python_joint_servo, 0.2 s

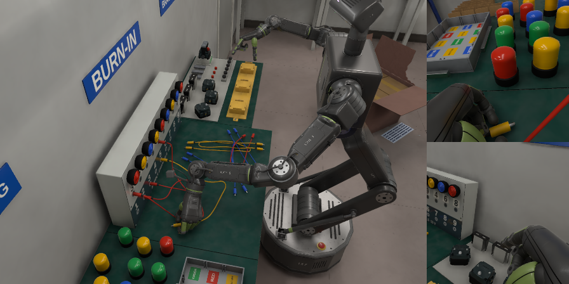R joints -4 70 16 110 106 -52 -2, 446 -326 235, 13 55 -83, 92 25 31, 72, tips 15 -12 123, 16 105 124, 6 44 75, -10 40 66, -21 39 60. L joints 48 46 -55 60 20 -82 137, 554 552 -4, 40 17 -90, 38 -92 -1, 8, tips 19 -30 107, 18 -64 108, 7 -43 74, -10 -41 66, -21 -39 59. Torso joints 404. Base. Camera 299 1200 1030, 14 -73 -67, -98 -20 1
right.servo_j([-0.078, 1.229, 0.276, 1.919, 1.845, -0.912, -0.031])
right.gripper.move(0.072)
right.move_thumb(0.015, -0.012, 0.123)
right.move_index(0.016, 0.105, 0.124)
right.move_middle(0.006, 0.044, 0.075)
right.move_ring(-0.010, 0.040, 0.066)
right.move_little(-0.021, 0.039, 0.060)
left.servo_j([0.834, 0.806, -0.959, 1.044, 0.348, -1.423, 2.395])
left.gripper.move(0.008)
left.move_thumb(0.019, -0.030, 0.107)
left.move_index(0.018, -0.064, 0.108)
left.move_middle(0.007, -0.043, 0.074)
left.move_ring(-0.010, -0.041, 0.066)
left.move_little(-0.021, -0.039, 0.059)
torso.move(0.404)
base.move(0.000, 0.000, 0.000)

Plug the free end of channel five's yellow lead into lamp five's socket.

right.servo_j([-0.075, 1.230, 0.273, 1.918, 1.845, -0.911, -0.031])
right.move_index(0.016, 0.106, 0.124)
left.servo_j([0.832, 0.803, -0.962, 1.039, 0.346, -1.421, 2.394])
left.gripper.move(0.002)
left.move_thumb(0.017, -0.034, 0.106)
left.move_index(0.018, -0.060, 0.108)
left.move_ring(-0.010, -0.041, 0.067)
